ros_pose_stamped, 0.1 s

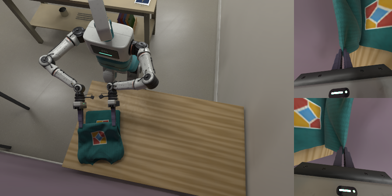R 664 -8 186, 87 32 -37, 34 13 93, 7. L 587 205 186, 87 31 -37, -35 -13 -93, 7. Base. Camera 817 515 1384, -37 -11 -92, -29 96 0
right_pose: {position: {x: 0.6640, y: -0.0075, z: 0.1859}, orientation: {x: 0.475, y: 0.677, z: 0.461, w: 0.323}}
right_gripper: {position: 0.0073}
left_pose: {position: {x: 0.5869, y: 0.2048, z: 0.1863}, orientation: {x: -0.677, y: 0.475, z: -0.324, w: 0.460}}
left_gripper: {position: 0.0070}
base: {forward: 0.0000, left: 0.0000, turn_left: 0.000}

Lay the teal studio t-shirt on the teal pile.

right_pose: {position: {x: 0.6560, y: -0.0103, z: 0.1764}, orientation: {x: 0.477, y: 0.681, z: 0.455, w: 0.319}}
right_gripper: {position: 0.0078}
left_pose: {position: {x: 0.5786, y: 0.2024, z: 0.1761}, orientation: {x: -0.680, y: 0.477, z: -0.320, w: 0.456}}
left_gripper: {position: 0.0045}
base: {forward: -0.0001, left: 0.0000, turn_left: 0.000}
